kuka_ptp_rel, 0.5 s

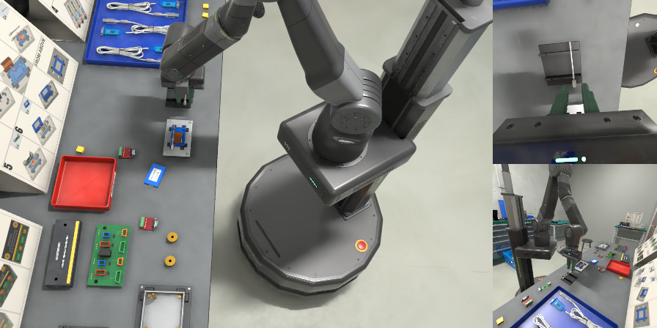R joints 39 42 100 0 38 -97, 355 -323 45, 0 0 -100, -84 54 0, 22. Torso joints 452. Base. Camera 690 396 1162, -30 -36 -88, -85 52 7

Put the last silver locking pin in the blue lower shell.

PTP_REL {A1 -0.19, A2 2.42, A3 0.25, A4 -0.30, A5 -2.75, A6 0.42}
